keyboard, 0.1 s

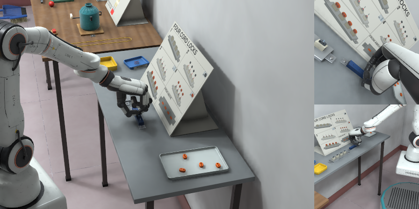R -54 1056 1544, 24 96 -15, 94 -19 28, 0, tips 24 58 154, 26 75 157, 10 63 90, -14 59 81, -31 59 73. Base. Camera 1077, 1 55 84, 100 -1 0

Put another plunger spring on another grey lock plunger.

> d1 r3
